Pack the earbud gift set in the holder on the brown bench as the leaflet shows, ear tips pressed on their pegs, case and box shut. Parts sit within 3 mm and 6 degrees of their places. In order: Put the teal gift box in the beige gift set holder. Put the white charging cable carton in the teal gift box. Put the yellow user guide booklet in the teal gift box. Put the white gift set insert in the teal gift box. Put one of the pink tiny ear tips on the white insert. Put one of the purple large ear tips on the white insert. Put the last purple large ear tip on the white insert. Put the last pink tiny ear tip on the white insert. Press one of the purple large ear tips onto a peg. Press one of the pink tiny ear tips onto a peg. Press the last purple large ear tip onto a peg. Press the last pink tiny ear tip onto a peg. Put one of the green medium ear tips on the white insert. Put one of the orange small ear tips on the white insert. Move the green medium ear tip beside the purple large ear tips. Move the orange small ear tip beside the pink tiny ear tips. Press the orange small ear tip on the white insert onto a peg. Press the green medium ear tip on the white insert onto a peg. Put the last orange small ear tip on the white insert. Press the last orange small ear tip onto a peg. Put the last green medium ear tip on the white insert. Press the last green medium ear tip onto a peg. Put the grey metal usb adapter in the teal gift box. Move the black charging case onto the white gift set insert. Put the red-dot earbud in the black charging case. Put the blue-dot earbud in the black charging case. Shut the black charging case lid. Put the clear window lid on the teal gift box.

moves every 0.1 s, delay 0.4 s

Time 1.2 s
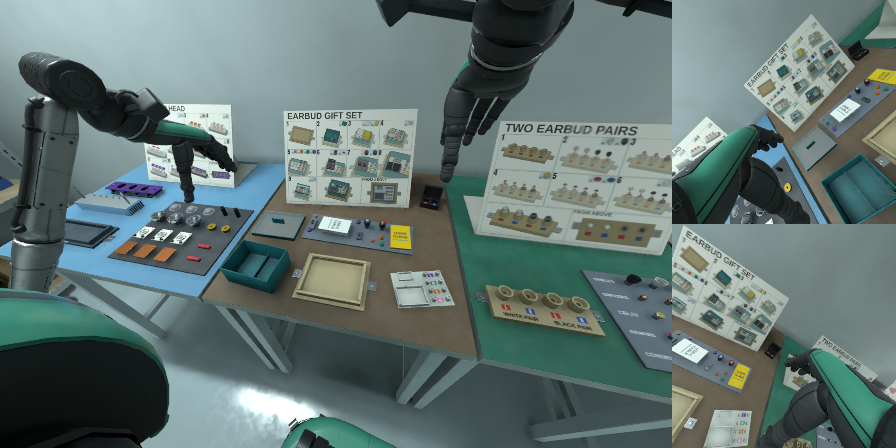C544 R542542326500600500537500593096t515488623i521606624m504606625r487607622l472604602e599518254 L434560346500600500464500407096t515512623i521394624m504394625r487393622l472396602e394573275

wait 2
R498501499500500502500
R495503498499499504500
R491505497498499507500e502502499
R488507496497499509500e503502498
R484508495496498512500e503502498
R481509493494498516500e504502497
R477508491493499519500e505505497
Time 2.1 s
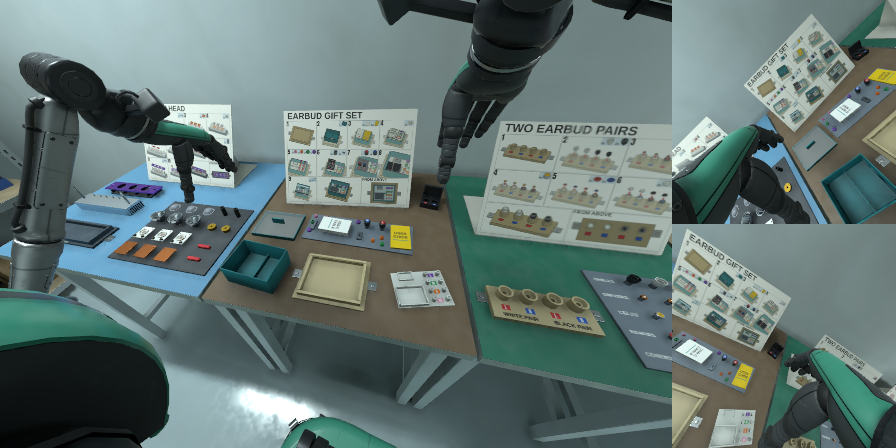C544 R540543325495600498537503593096t515488623i521606624m504606625r487607622l472604602e599519254 L434560346500600500464500407096t515512623i521394624m504394625r487393622l472396602e394573275

R474506490492500522500e504506498
R471504488491500525500e506506496
R469500486489502528500e508507494
R467496484487503531500e508508494
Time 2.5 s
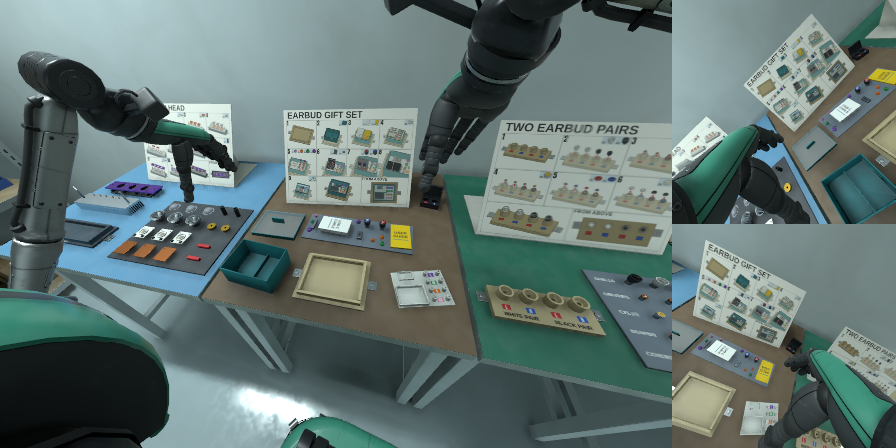C544 R533546323478597492533515593096t515488623i521606624m504606625r487607622l472604602e600519253 L434559346500600500464500407096t515512623i521394624m504394625r487393622l472396602e394572275

R466490484485505533500e508509494
R468484485483507535500e509510493
R470477488481509538500e509511493
R475469492478511540500e510510491
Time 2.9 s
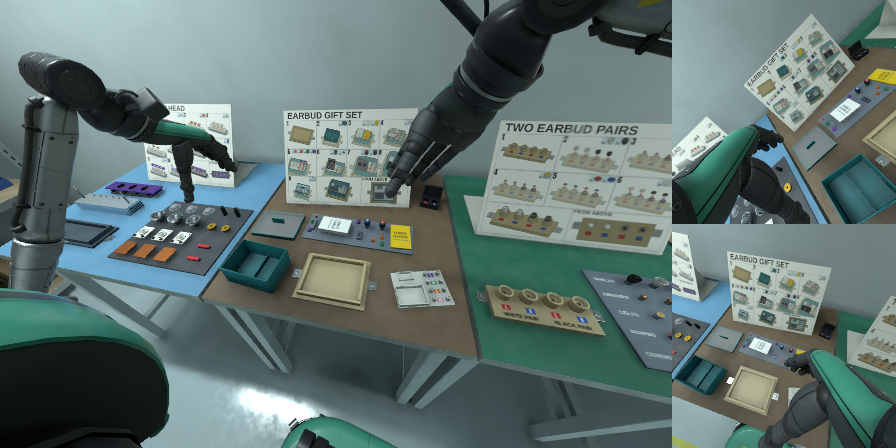C544 R517547316440578479523542588096t515488623i521606624m504606625r487607622l472604602e603522251 L434560346500600500464500407096t515512623i521394624m504394625r487393622l472396602e394573275

R482463497475514541500e510509490
R490458503472516542500e510511490
R499457511469517543500e510513490
R511458519466519544500e510513489
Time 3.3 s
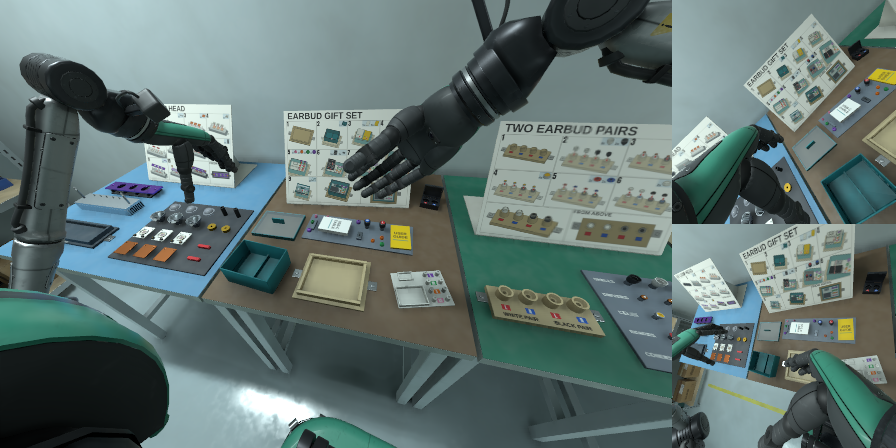C544 R503536311408531474503570572096t515488623i521606624m504606625r487607622l472604602e606526248 L434560346500600500464500407096t515512623i521394624m504394625r487393622l472396602e394573275

R522461527464520544500e511509486 L500499500
R533468532463521543500e511509485
R543478535461522542500e511510484
R551491535460522540500e512509481
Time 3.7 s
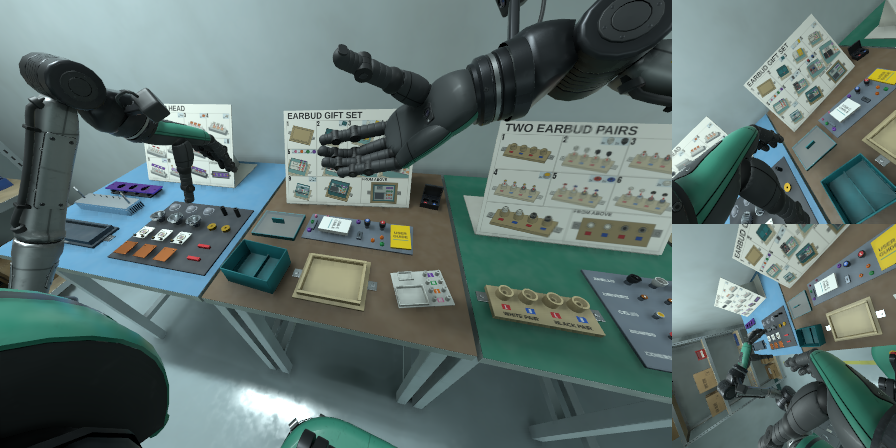C544 R501519315404474494474585545096t515488623i521606624m504606625r487607622l472604602e609529245 L434560346500600500464500407096t515512623i521394624m504394625r487393622l472396602e394573275

R557503533460522539500e512507479
R559515528460522537500
R560527521459521534500
R559536512459521532500e512501473
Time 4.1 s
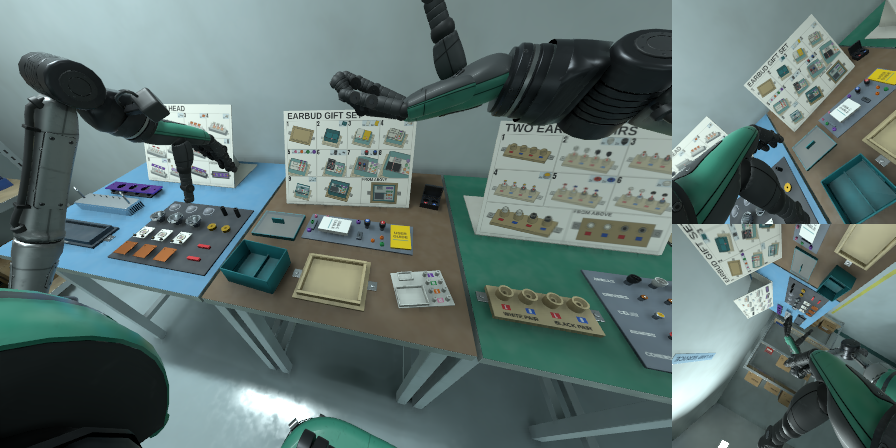C544 R519506332445434552429569514096t515488623i521606624m504606625r487607622l472604602e614533238 L434560346500600500464500407096t515512623i521394624m504394625r487393622l472396602e394573275

R558542502460521531500e512502470
R557546491460521530500e511501467
R560542479461522531500e511498460
R563533467463524532500
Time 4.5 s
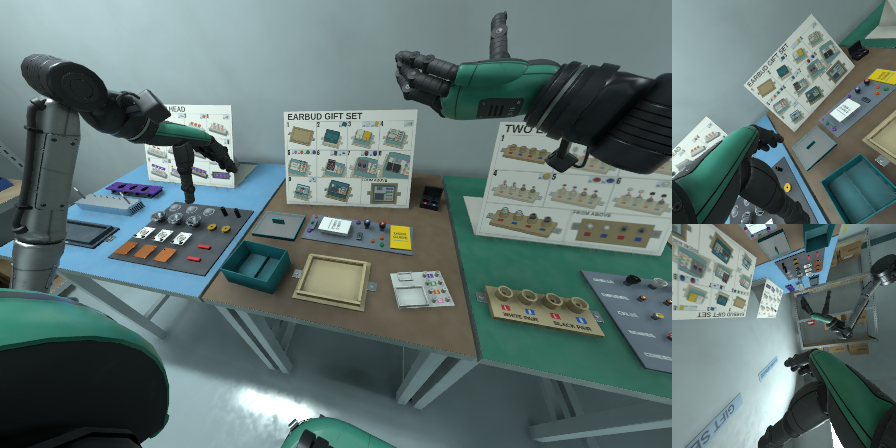C543 R546516342496462592406533510096t515488623i521606624m504606625r487607622l472604602e619534228 L434560346500600500464500407096t515512623i521394624m504394625r487393622l472396602e394573275

R566520456468526533500
R565502450475526533500
R560489447483525532500
R553482446489524530500
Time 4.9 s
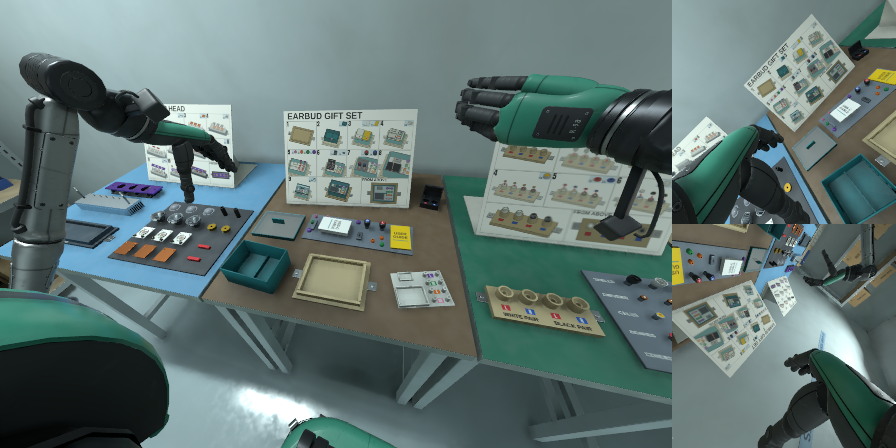C544 R568534336527514595404504527096t515488623i521606624m504606625r487607622l472604602e622534217 L434560346500600500464500407096t515512623i521394624m504394625r487393622l472396602e394573275

R545479446492523529500
R537480446494521528500
R531483447496519527500e484507453
R526489447496518525500e482513457
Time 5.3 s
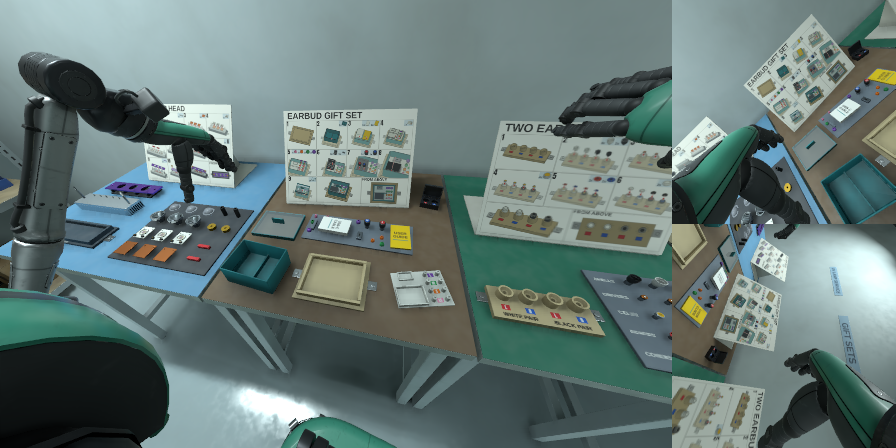C544 R597536312540560569428473565096t515488623i521606624m504606625r487607622l472604602e623533188 L434559346500600500464500407096t515512623i521394624m504394625r487393622l472396602e394573275

R523496448494517524500
R521504448492517522500
R520514449488516520500
R519521449485515517500e480511475
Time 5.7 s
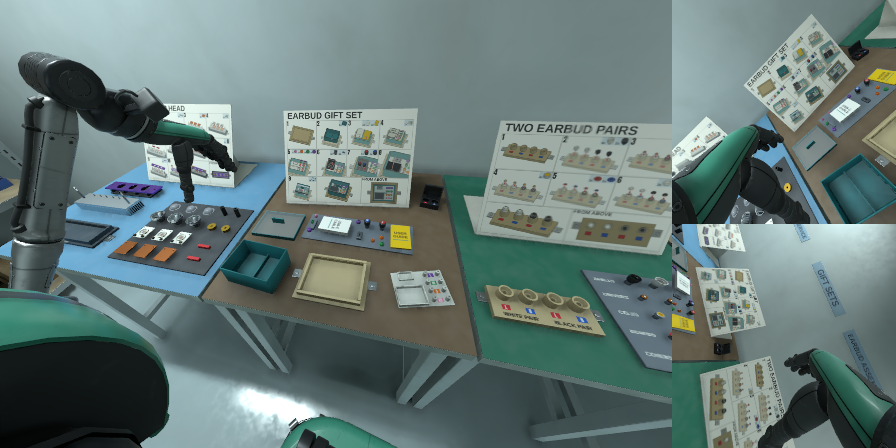C544 R608531292531577556459458581096t515488623i521606624m504606625r487607622l472604602e618534172 L434559346500600500464500407096t515512623i521394624m504394625r487393622l472396602e394573275

R517525453483513514500e483510480
R514526457483511510500e485507484
R511523462484509508500e488501489
R509520467485507506500e490499490
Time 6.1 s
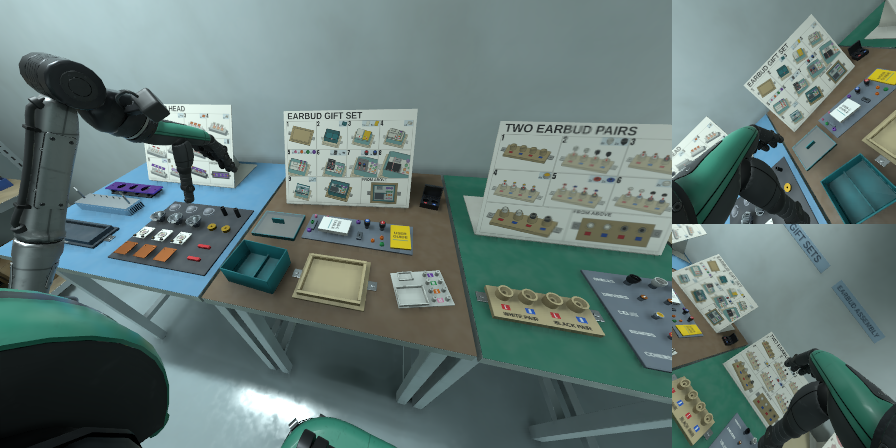C544 R616537267515592536495464593096t515488623i521606624m504606625r487607622l472604602e607541154 L434560346500600500464500407096t515512623i521394624m504394625r487393622l472396602e394573276

R507516472487506505500e493500493
R504513477489505504500e495500496
R503510482492503503500
R502507487494502503500
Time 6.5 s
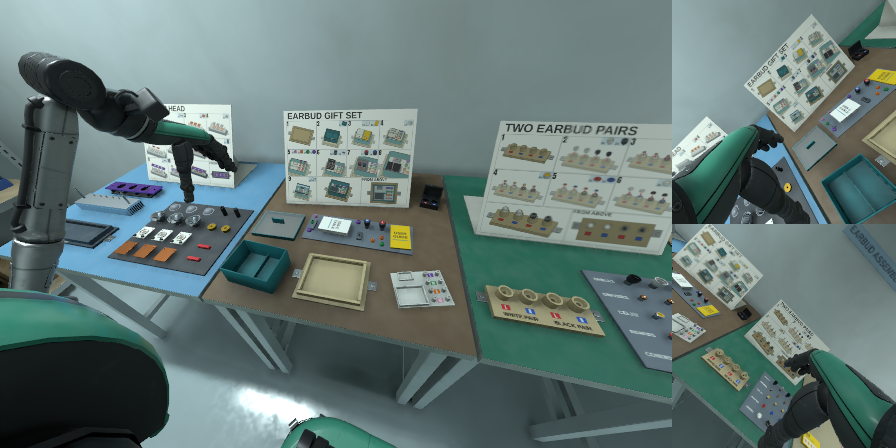C544 R619546252506598516510483598096t515488623i521606624m504606625r487607622l472604602e602543149 L434560346500600500464500407096t515512623i521394624m504394625r487393622l472396602e394573275

R501503492496501502500
R500501496
hold
R500500500
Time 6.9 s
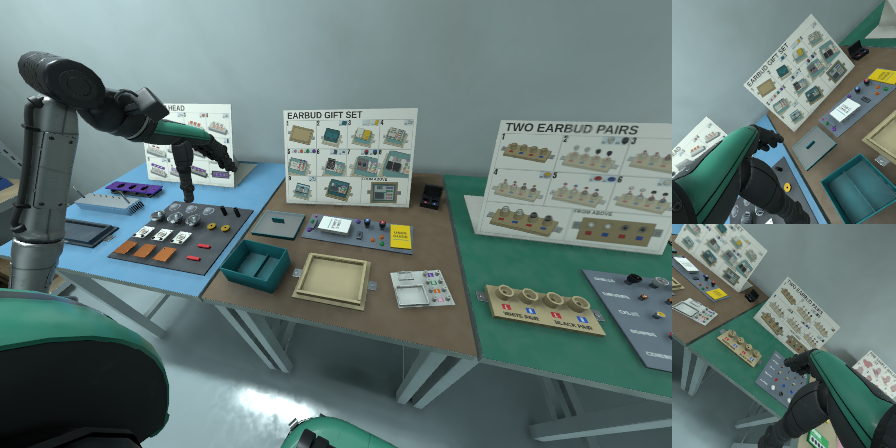C544 R621551242501600503516497599096t515488623i521606624m504606625r487607622l472604602e599543146 L434559346500600500464500407096t515512623i521394624m504394625r487393622l472396602e394573275

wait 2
Lt500502499i500497498m500499499
Lt500509496i500489495m500493497r500497498l500499499
Lt500516491i500481488m500485491r500489494l499493495
Lt498519487i500480486m500484489r500485491l499489492
Lt499515488i500489491m500484488r500485489l498482484
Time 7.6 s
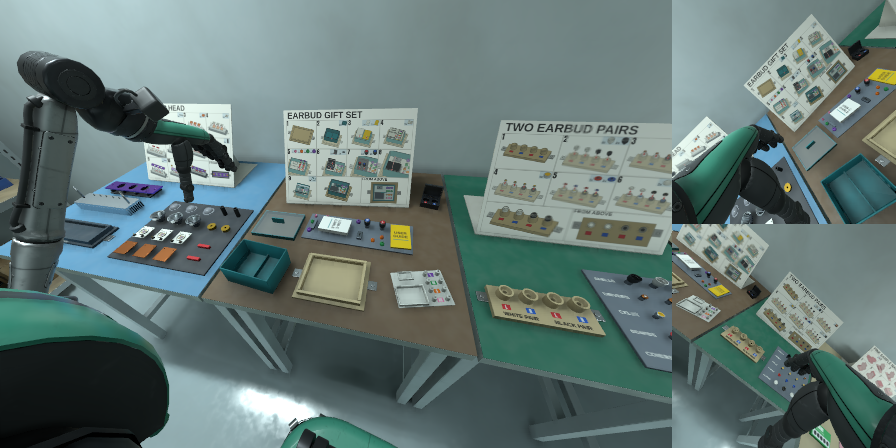C544 R621552240500600500517500599096t515488623i521606624m504606625r487607622l472604602e598543146 L434559346500600500464500407096t515512623i521394624m504394625r487393622l472396602e394573275

Lt499508492i500492492m500489491
Lm500494495r500493494
Lt500501498r500494495l499496496
Lt501499501i500502502m500502502r500501501l500501502
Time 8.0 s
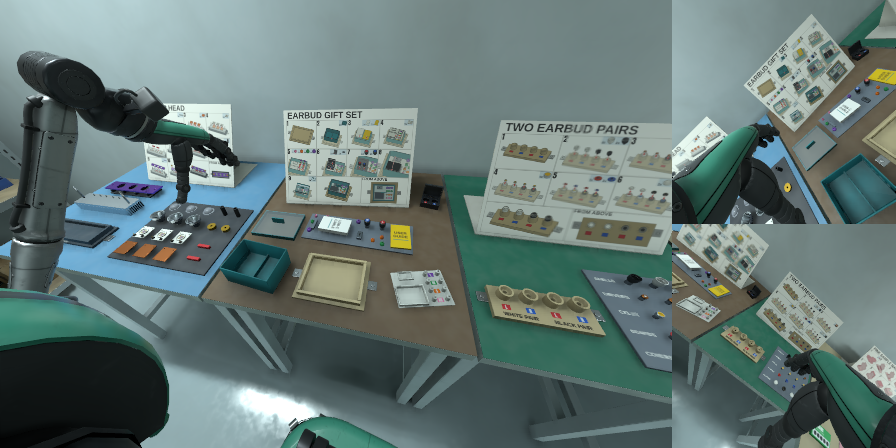C544 R621552240500600500517500599096t515488623i521606624m504606625r487607622l472604602e598543146 L434559346500600500464500407096t514531612i521376612m504378615r487380614l471388597e394573275

L502505498t501494507i500509508m500508507r500505504l501504504e497500494
L504511495t501490509i500507506m500506505r500505504l501501501e495502488
L506521490500499500500t501489507i500506503m500505502r500505504l501501501e498510482
L509530487500498500500t500499500i500504502m500504502r500503502l500502502
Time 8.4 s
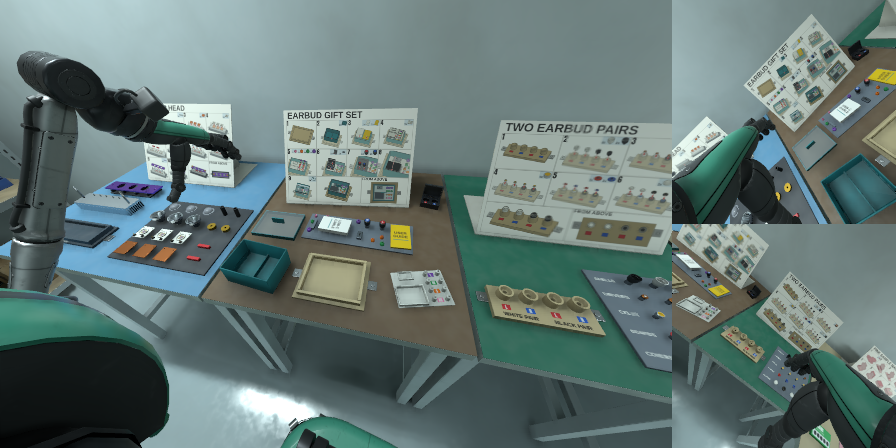C544 R621552240500600500517500599096t515488623i521606624m504606625r487607622l472604602e598543146 L434559346500600500464500407096t514536607i521370607m504370608r487371606l471379589e394573275

L512539484500498500500t500501499i500503503m500504504r500504503
L514545482500498500500t500501499m500503503r500502502
L514548480500498500500t500498501i500501501
L514548480t500491504i500507503m500504501
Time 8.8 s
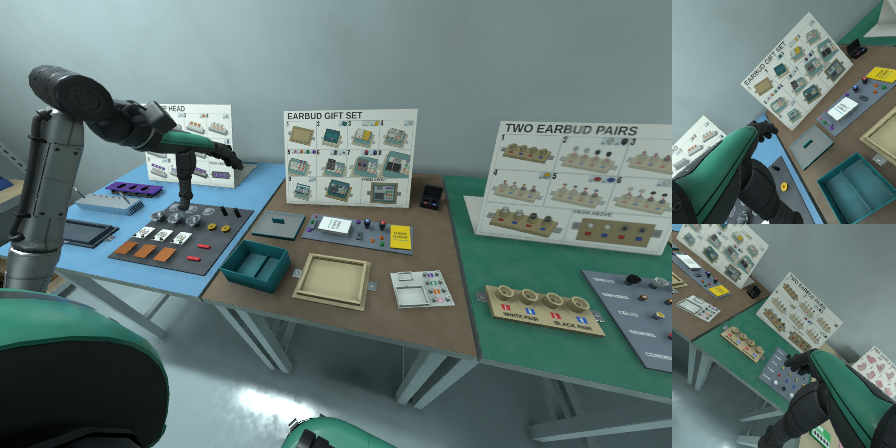C544 R621552240500600500517500599096t515488623i521606624m504606625r487607622l472604602e598543146 L436566344500600500464500407096t515525615i521379614m504377614r487377611l472382591e393577269

L511544484500499500500t500500501i500501500m500500501
L507540490500499500500i500498499m500499500
L503531495
L501522498t500501499
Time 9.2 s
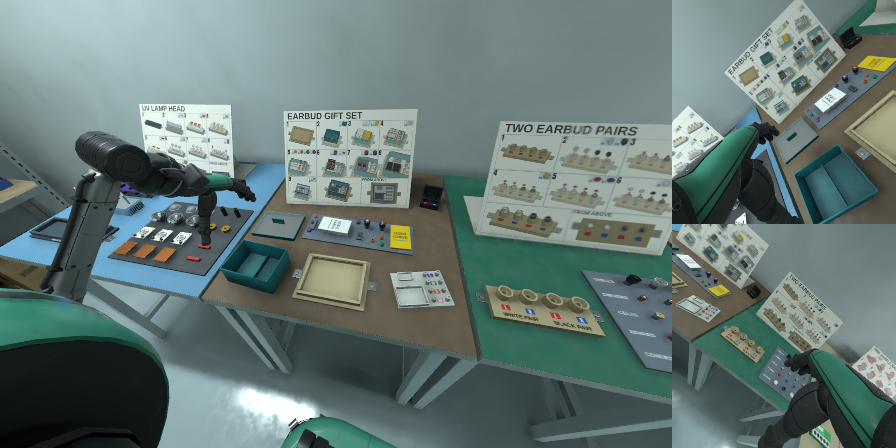C544 R621552240500600500517500599096t515488623i521606624m504606625r487607622l472604602e598543146 L441584336500600500467500406096t515525615i521382616m504381617r487380614l471384593e398588254

L500511500
hold
hold
L500500500
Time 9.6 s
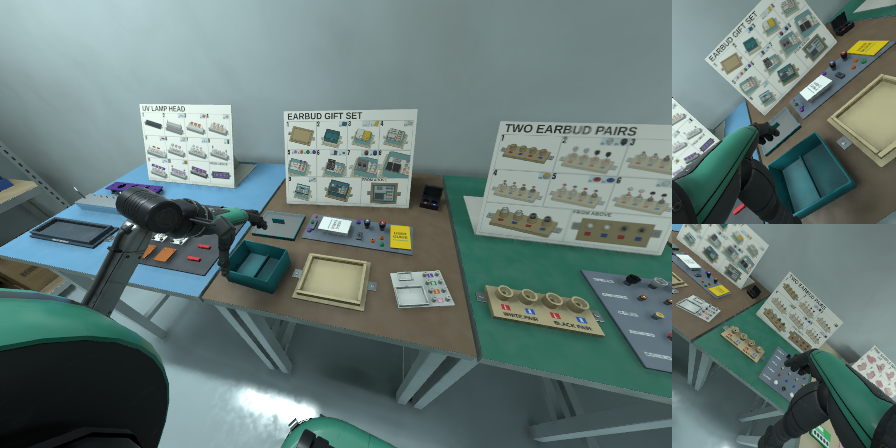C544 R621552240500600500517500599096t515488623i521606624m504606625r487607622l472604602e598543146 L444598333500600500468500405096t515525616i521381616m504381618r487380614l471384593e400592245

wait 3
L501506501
L503514502500499500500
L503521502
L502523501
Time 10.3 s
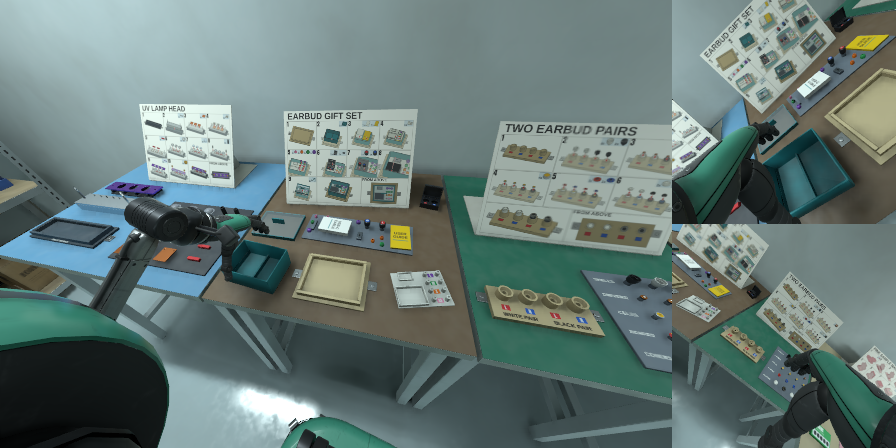C544 R621552240500600500517500599096t515488623i521606624m504606625r487607622l472604602e598543146 L444601333500600500468500405096t515525615i521381616m504381617r487380614l471384593e401592243

L501521501
L500517500
L500509500
hold
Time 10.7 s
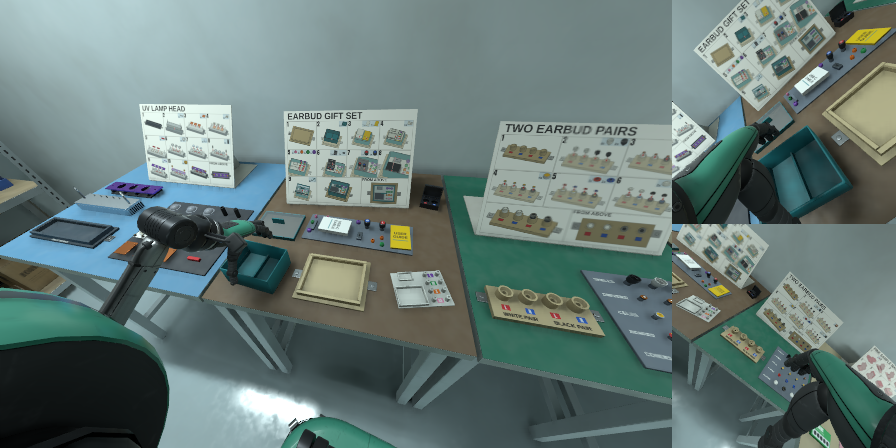C544 R621552240500600500517500599096t515488623i521606624m504606625r487607622l472604602e598543146 L445609333500600500469500405096t515525615i521381616m504381617r487380614l471384593e402593241

L500500500
hold
Lt500498501i500503502m500503502r500503502l500503502
Lt500492505i500508506m500509506r500509506l500508506
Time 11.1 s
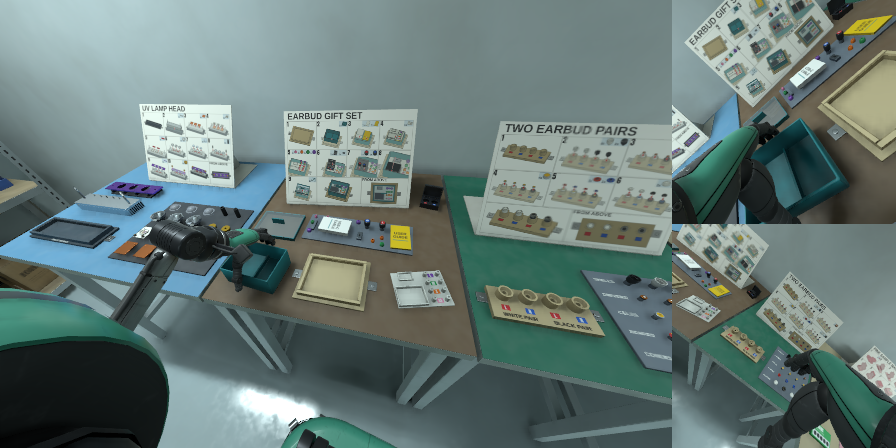C544 R621552240500600500517500599096t515488623i521606624m504606625r487607622l472604602e598543146 L445613334500600500469500405096t515525615i521381616m504381617r487380614l471384593e403594239

Lt500489507i500512507m500512507r500512507l500511508
Lt500491506i500514507m500513506r500513505l501510507
Lt500498501i500503501m500513502r500513503l501510506
Lt501506495m500511500r500510501
Lt500499500i500507503m500499500r500503500l500502501
Lt500482506i500508503m500497501l500493496
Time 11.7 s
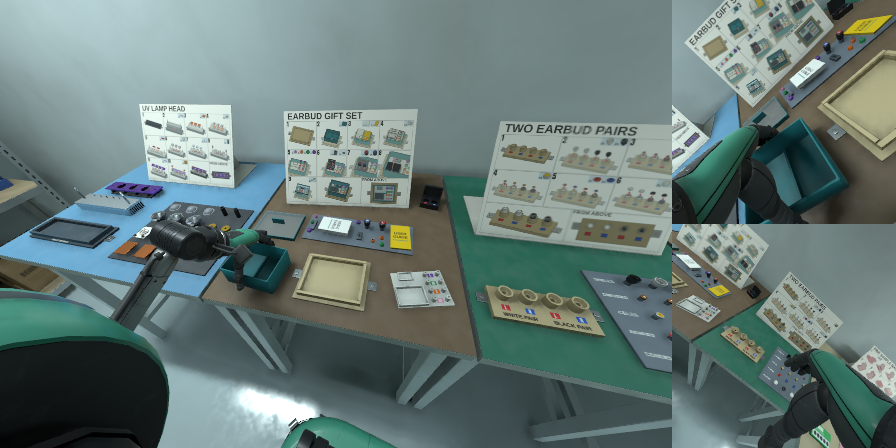C544 R621552240500600500517500599096t515488623i521606624m504606625r487607622l472604602e598543146 L445613334500600500469500405096t514518620i521388621m504391624r488390620l471393600e403594239

Lt500472509i500507503m500499501l500494496
Lt500472508i500508503m500503501
Lt501476506i500510503m500503500l500499499
Li499512504r500503501
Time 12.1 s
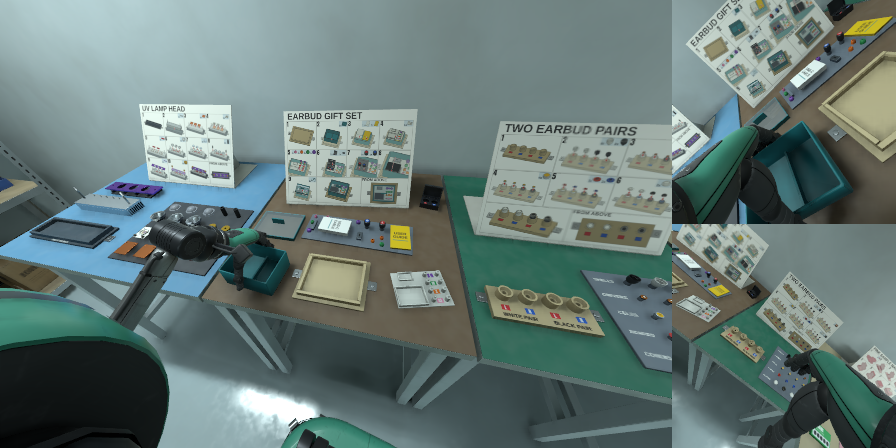C544 R621552240500600500517500599096t515488623i521606624m504606625r487607622l472604602e598543146 L445613334500600501469501405096t515523618i521392623m504401625r488401622l472400605e403594239

Lt503479505
hold
hold
L500495501
L500485501
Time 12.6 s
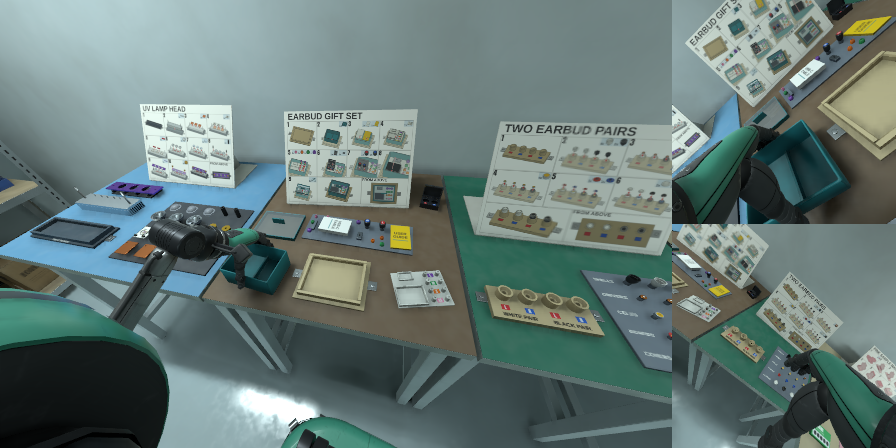C543 R621552241500600500517500599096t515488623i521606624m504606625r487607622l472604602e598543146 L445613334500600500468500405096t514515622i521390623m504399626r488400622l472394600e402594239

L501471501
L501460500
L504453501t499481505r500503501
L509453502500501500500
L520467505499504500500
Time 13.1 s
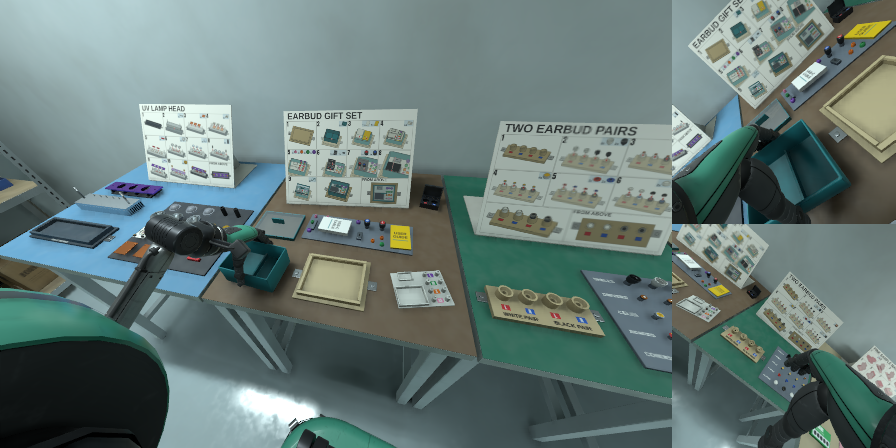C544 R621552240500600500517500599096t515488623i521606624m504606625r487607622l472604602e598543146 L445609333500600500469500405096t516514622i521390623m504399626r487400622l472394600e402593240

L529484507499505500500i500512504r500502500
L527496506500505500500
L520499504
L510500502500502499500
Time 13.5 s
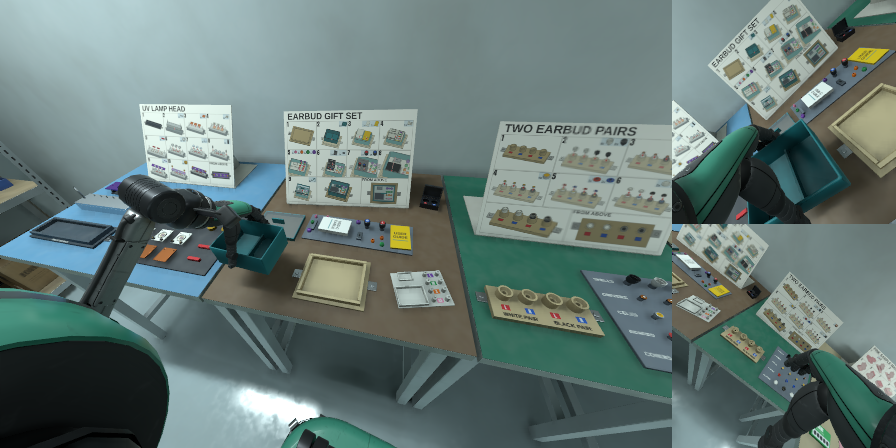C543 R621552240500600500517500599096t515488623i521606624m504606625r487607622l472604602e598543146 L449590334500600500467500406096t515517621i521390622m504399626r487399622l472394600e399590255

Lt499480505i499512504m500504501r500504501
L500499500
hold
hold
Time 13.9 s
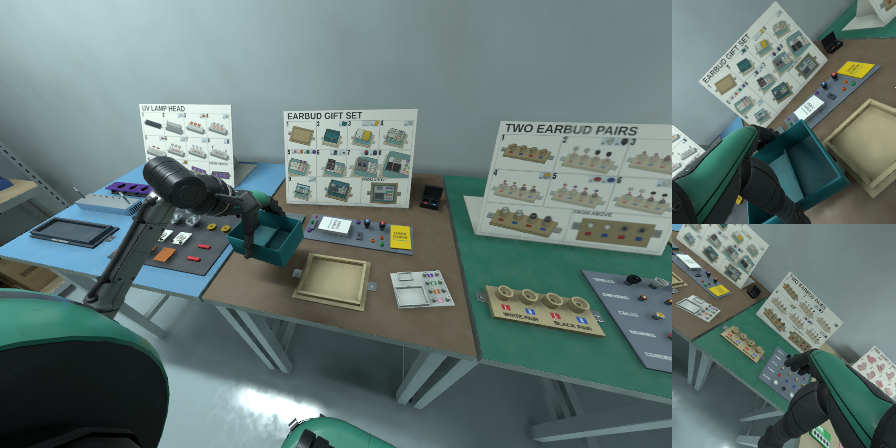C544 R621552240500600500517500599096t515488623i521606624m504606625r487607622l472604602e598543146 L457589336500600500463500407096t515516622i522390622m504398626r487398621l472394600e399588262

L500500500 B500506496
B500516488
Lt499483504m501505500r501504501 B500529480
B500539473
B501547467
